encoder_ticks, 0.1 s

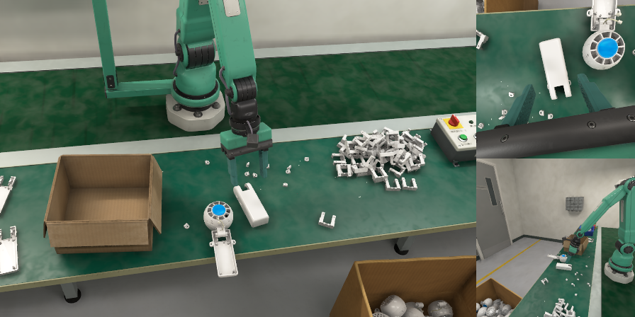R joints -13 4 140 15 1, 346 80 91, 34 8 -94, 21 -98 -1, 65. Camera 1070 -160 952, -66 19 -73, 20 98 7
1901,2099,3639,2218,2061,65

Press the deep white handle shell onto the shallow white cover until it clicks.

1901,2110,3629,2229,2061,65
